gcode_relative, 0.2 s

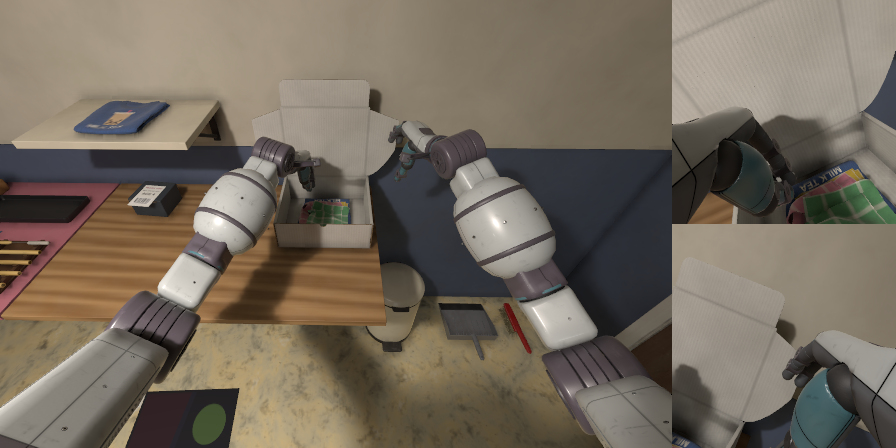R 917 -172 1060, 48 24 -84, 87 1 49, 100, tips 21 -2 153, 30 118 155, 6 118 155. L 959 86 932, 17 -19 -97, -98 1 -17, 0, tips 20 -52 152, 30 -65 155, 6 -63 154. Base. Head 0 43. Camera 165 0 1504, 73 0 -68, 0 -100 0

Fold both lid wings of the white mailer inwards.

T1 G91 G1 X6.6 Y-2.1 Z4.3 A-0.2 B0.0 C0.0 S99.7
T2 G91 G1 X2.1 Y0.6 Z8.0 A-0.5 B-1.8 C0.0 S0.0
